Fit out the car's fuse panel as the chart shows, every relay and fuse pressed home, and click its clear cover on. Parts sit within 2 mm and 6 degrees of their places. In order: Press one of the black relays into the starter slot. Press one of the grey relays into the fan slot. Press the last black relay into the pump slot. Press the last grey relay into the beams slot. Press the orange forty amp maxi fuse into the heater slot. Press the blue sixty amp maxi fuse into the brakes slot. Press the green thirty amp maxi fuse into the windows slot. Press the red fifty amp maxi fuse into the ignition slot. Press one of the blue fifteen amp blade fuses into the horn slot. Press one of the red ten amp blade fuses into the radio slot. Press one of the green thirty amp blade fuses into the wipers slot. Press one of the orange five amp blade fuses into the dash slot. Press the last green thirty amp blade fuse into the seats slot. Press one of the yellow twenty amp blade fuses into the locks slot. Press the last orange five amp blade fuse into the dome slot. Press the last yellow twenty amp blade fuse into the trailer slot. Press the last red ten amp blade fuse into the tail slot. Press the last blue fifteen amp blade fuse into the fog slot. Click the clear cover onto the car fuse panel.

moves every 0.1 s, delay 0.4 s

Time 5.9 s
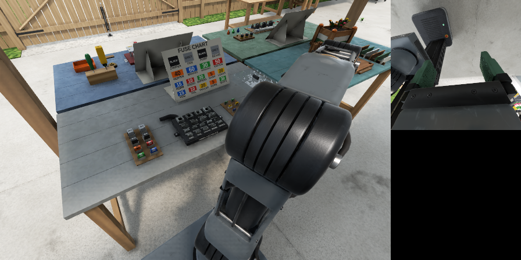C546 R574599352499600499583501555094e521540287 E466546

hold
B500500498
B500500492
B500500483
B500500473
B500500465
B500500457
R501500500 B500500450
B499500444
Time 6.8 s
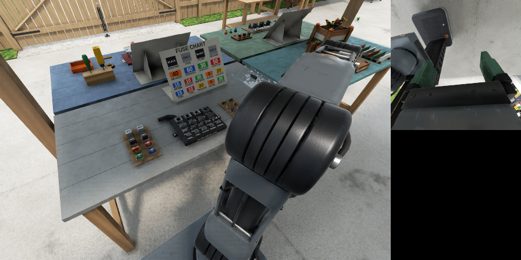C546 R574599352499600499583501555094e521540287 E466546

B499500438
R500500499 B500500432
B500500427
R500500500 B500500422
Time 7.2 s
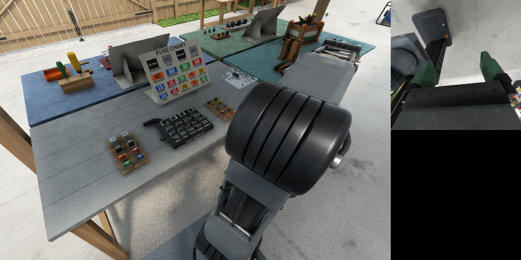C546 R574599352499600499583501555094e521540287 E466546

B499500420
B499500417
B499500416
B500500413
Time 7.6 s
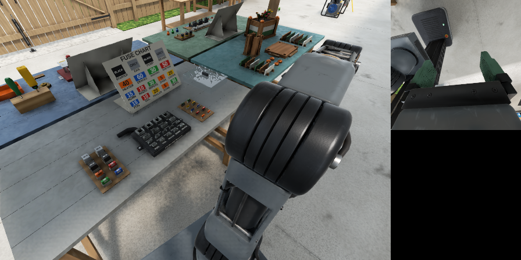C546 R574599352499600499583501555094e521540287 E466546

B500500413
B500500416
B499500418
B499500421
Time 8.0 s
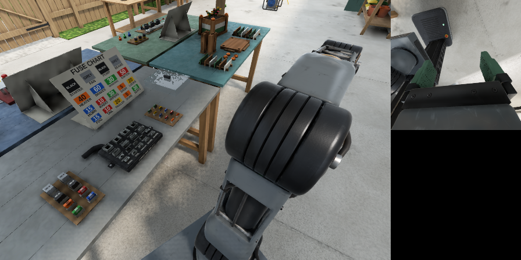C546 R574599352499600499583501555094e521540287 E466546

B500500423
B500500429
B500500434
B499500440
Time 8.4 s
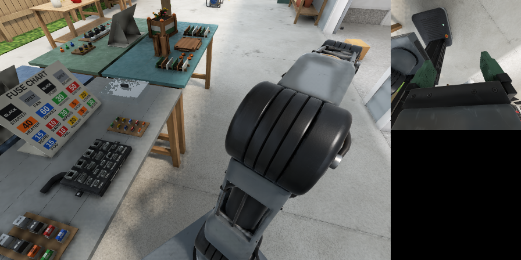C546 R574599352499600499583501555094e521540287 E466546

B500500446
B500500454
B500500461
B499500469
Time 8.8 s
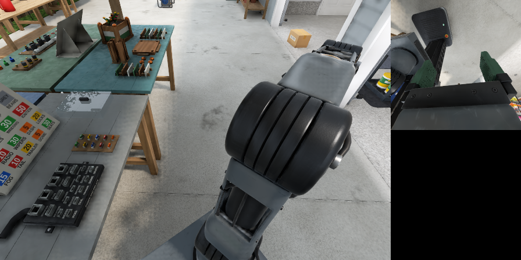C546 R574599352499600499583501555094e521540287 E466546

R500500500 B500500477
R499500501 B500500486
hold
B506500497
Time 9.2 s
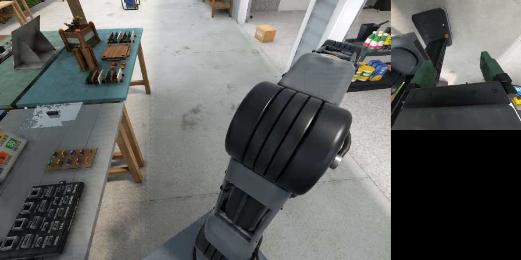C546 R574599352499600499583501555094e521540287 E466546

B518500496
B532500491
B543500488
B552499484
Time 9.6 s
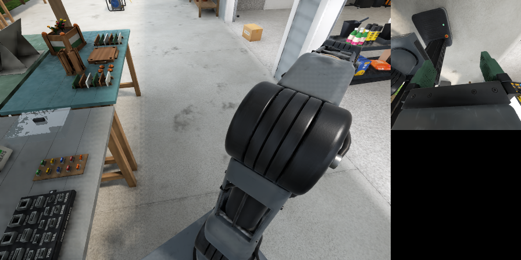C546 R574599352499600499583501555094e521540287 E466546

B559499482
B564499482
B565499483
B564499482
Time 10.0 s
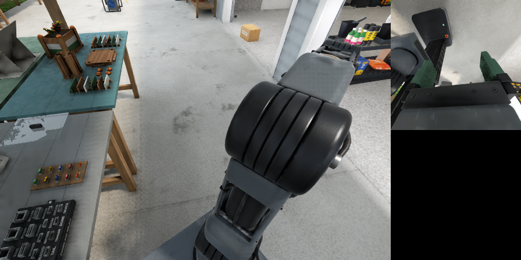C546 R574599353499600500583501555094e521540288 E466546

B560499482
B553499485
B544499488
B532500492
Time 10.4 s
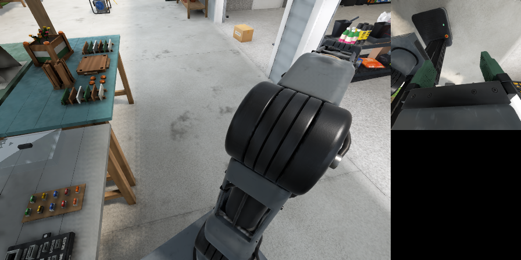C546 R574599352499600499583501555094e521540287 E466546

B519500496
B508500499
B502500505
B502500514
